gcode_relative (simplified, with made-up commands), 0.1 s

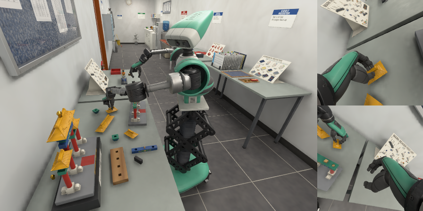R 421 -296 224, 0 0 -100, 100 9 0, 34, tips 15 22 125, 24 72 125, 7 71 125, -10 40 66, -21 39 59. L 586 -48 40, 1 0 -100, -61 79 0, 7, tips 15 -36 124, 23 -59 125, 6 -57 125, -10 -40 61, -21 -39 55. Base. Camera 191 985 672, 2 -87 -50, -100 -4 3

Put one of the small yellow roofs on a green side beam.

T1 G91 G1 X0.0 Y0.0 Z0.0 A0.0 B0.0 C0.0 S33.9
T2 G91 G1 X0.0 Y0.0 Z0.0 A0.0 B0.0 C0.0 S0.0
T2 M100 (little) -0.2 -0.1 -1.2
